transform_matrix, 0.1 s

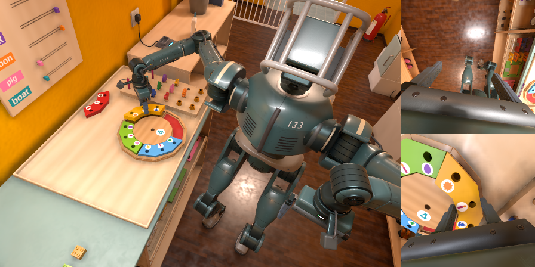R 105 -567 71, 4 10 -99, -50 -86 -11, 53. L 358 201 316, 0 0 -100, 0 -100 0, 110. Base. Camera 733 78 911, -59 -31 -75, -56 82 10
right matrix: 0.865 -0.500 0.036 0.105 -0.501 -0.859 0.105 -0.567 -0.022 -0.108 -0.994 0.071; gripper: 0.053
left matrix: 1.000 0.001 0.000 0.358 0.001 -1.000 0.000 0.201 0.000 0.000 -1.000 0.316; gripper: 0.110
base: 0.000 0.000 0.000

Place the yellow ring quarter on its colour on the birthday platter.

right matrix: 0.865 -0.500 0.037 0.105 -0.501 -0.859 0.104 -0.567 -0.021 -0.109 -0.994 0.065; gripper: 0.044
